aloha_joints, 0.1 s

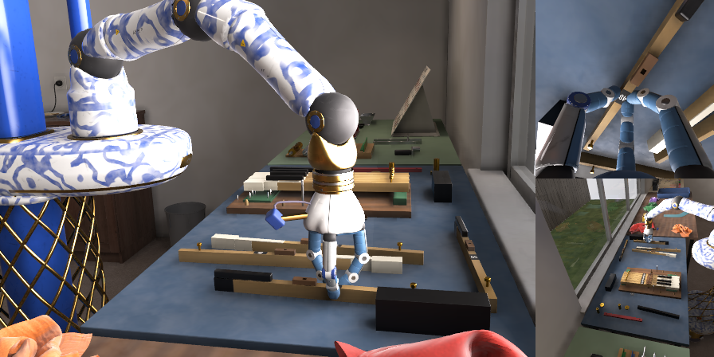R joints 26 73 -7 54 9 53 -120, 591 -305 787, 0 -1 -100, 6 100 -1, 7, tips 0 -15 147, 6 8 143, -6 8 143. Torso joints 584. Base. Camera 684 -1070 1137, -23 94 -23, 97 23 -5
[0.460, 1.281, -0.130, 0.947, 0.150, 0.918, -2.099, 0.05, 0.000, -0.015, 0.147, 0.006, 0.008, 0.143, -0.006, 0.008, 0.143, 0.584, 0.000, 0.000, 0.000]

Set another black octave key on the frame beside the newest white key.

[0.459, 1.250, -0.130, 0.969, 0.147, 0.926, -2.099, 0.04, 0.000, 0.008, 0.134, -0.007, -0.009, 0.131, 0.007, -0.010, 0.131, 0.584, 0.000, 0.000, 0.000]
